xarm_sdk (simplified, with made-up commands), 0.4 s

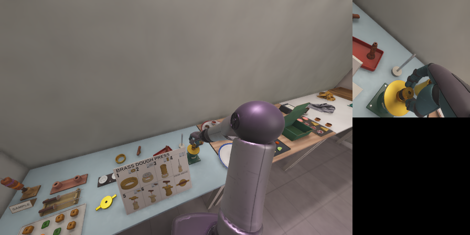R 545 61 163, 0 0 -100, 88 47 0, 23, tips 8 27 124, 26 63 124, 12 67 125, -9 41 57, -22 40 52. Base. Camera 28 158 825, 77 4 -63, 5 -100 0
arm.set_servo_cartesian([545.4, 61.3, 162.9, 180.0, -0.1, 118.3])
arm.set_gripper_position(207)
arm.move_thumb(7.8, 26.6, 123.5)
arm.move_index(25.8, 62.8, 124.5)
arm.move_middle(12.2, 67.1, 125.4)
arm.move_ring(-9.2, 40.8, 57.2)
arm.move_little(-22.0, 40.4, 52.0)
base.move(0.0, 0.0, 0.0)

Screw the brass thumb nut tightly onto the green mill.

arm.set_servo_cartesian([545.4, 61.7, 176.1, 180.0, -0.1, 118.3])
arm.set_gripper_position(467)
arm.move_thumb(14.9, 13.2, 123.8)
arm.move_index(23.8, 80.8, 125.8)
arm.move_middle(6.8, 80.3, 124.8)
arm.move_ring(-9.4, 38.8, 63.1)
arm.move_little(-20.8, 38.1, 57.2)
base.move(-0.1, 0.0, 0.0)
